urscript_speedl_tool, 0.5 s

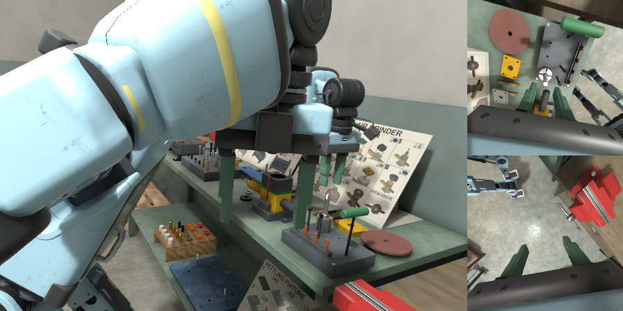R 42 149 354, -1 100 -1, 100 1 -4, 68. L 253 245 809, 0 100 0, -88 0 -47, 33. Base. Camera 407, 2 24 97, 100 -7 0

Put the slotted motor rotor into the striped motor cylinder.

speedl(in_tool([0.000, 0.000, 0.000, 0.00, 0.00, 0.00]), a=5) # right
rq_move(97) # right
speedl(in_tool([0.001, 0.003, 0.041, 0.00, 0.00, 0.02]), a=5) # left
rq_move(179) # left
set_base([0.000, 0.000, 0.000])
